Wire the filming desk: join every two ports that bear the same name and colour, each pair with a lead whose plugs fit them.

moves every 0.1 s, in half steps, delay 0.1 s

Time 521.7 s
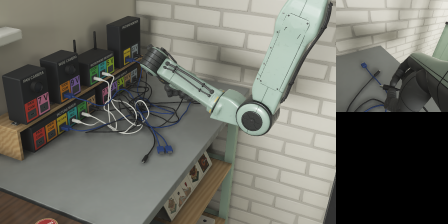C527 R515655581486585551597501525000t522542628i525566631m508554576r487551568e567630500

R420472470499468503500r499501499
R418474468499466503500i502489494
R416476469499466503500
R417480471499468503500t502510495i502490494
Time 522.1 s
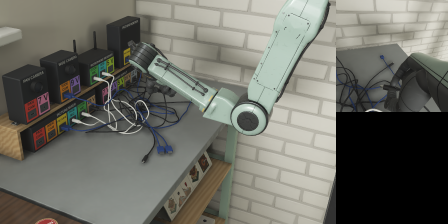C527 R496649574472585545587503549000t522542628i525566631m508554576r486552567e563629499

R417482471499468503500t502511495i502489494
R415484472497468503500
R413486474497468503500
R410488477499468503500
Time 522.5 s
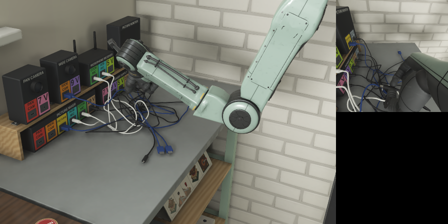C527 R477645567462585536573504568000t522542629i525566631m508554576r486552567e556628499

R410492477499468503500
R409496480499470503500
R408500484499472503500
R415508492499478503500
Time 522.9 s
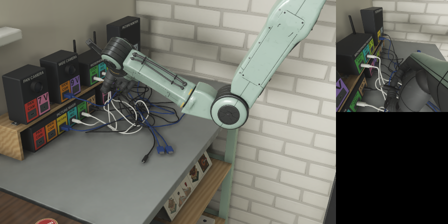C527 R456644562454585525556505583000t522542629i525566631m508554576r486552567e548625499

R428512499498486501500
R449514504498492501500
R468512506
R487508504
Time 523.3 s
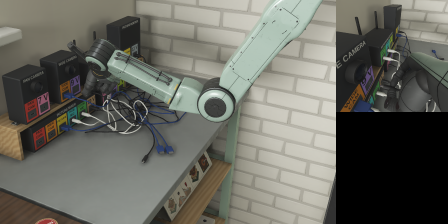C527 R442646561452585520547506588000t522542629i525566631m508554576r486552567e539620501

Rt502509496i502491495
Rt501506497i501494497m500500499
Rt501505497i501495497
R499500503
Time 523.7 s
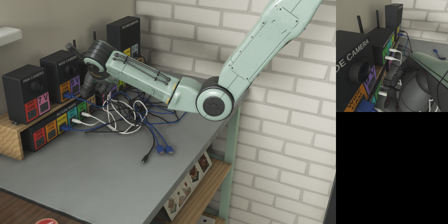C527 R441647562451585520547507588000t522542629i525566631m508554576r486552567e538620501

R489498506500504500500
R482496510497508499500t501505498
R480494511
R482498510
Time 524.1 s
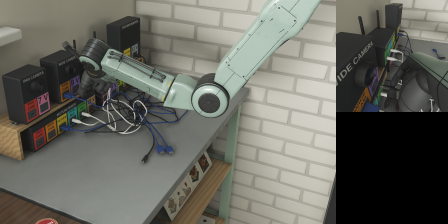C527 R438646563452585521550507586000t522541628i525566631m508554575r486552567e535618502

R487500506
R492498503
R492498503
hold
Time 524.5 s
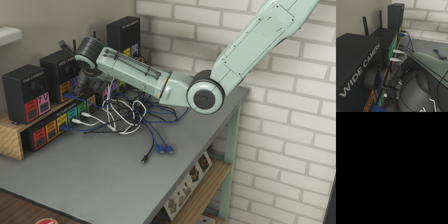C527 R436646564453586521550507586000t522542628i525566631m508554575r486552567e532616503

R496500501t501506497
R496500501t501507497i501494497
Rt502508496i502492496
Rt502509496i502491495
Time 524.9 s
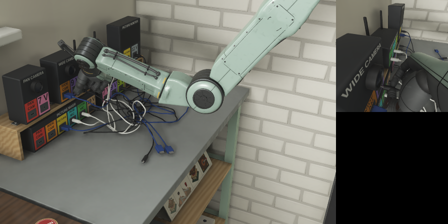C527 R435646565452586521550507586000t522542628i525566631m508554575r486552567e532616503

Rt502513494i502488493m500500501r500499501
R498498501500502500500t504521489i504480487m500500502
Rt505528483i506474481
R496500501i506474480
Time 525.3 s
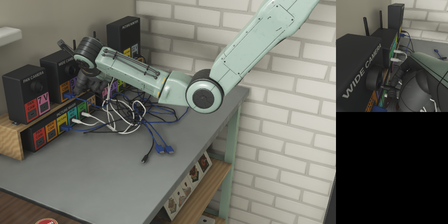C527 R435646565453586521551507586000t522542628i525567631m508554576r486551568e531615503

R494500502t505529482i506473479m500500499
R492498503500502500500i507472479
R489498504500504500500r500501499
R485498507500504500500
